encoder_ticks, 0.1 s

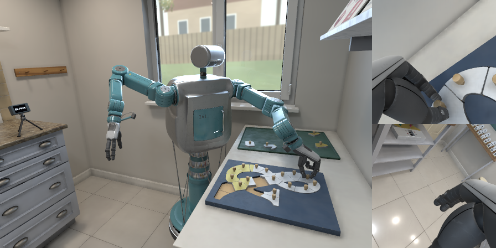R joints 70 147 -90 137 -107 30 -147, 198 -540 122, -5 0 -100, 88 -47 -5, 96, tips 15 -12 123, 21 106 124, 4 106 125. L joints 85 8 -82 51 38 -88 95, 674 163 40, 0 0 -100, -62 -78 0, 3, tips 15 -35 125, 16 -60 125, 7 -45 65. Torso joints 261. Base. Camera 1211 -623 527, -88 39 -28, 42 91 -4
2842,3716,1024,3609,834,2385,378,96,15,-12,123,21,106,124,4,106,125,3010,2141,1121,2624,2475,1041,3134,3,15,-35,125,16,-60,125,7,-45,65,261,0,0,2048

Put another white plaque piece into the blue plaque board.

2842,3716,1024,3609,835,2385,377,96,15,-12,123,21,106,124,4,106,125,3013,2142,1122,2627,2476,1037,3134,5,15,-34,124,16,-62,125,7,-45,64,261,0,0,2048
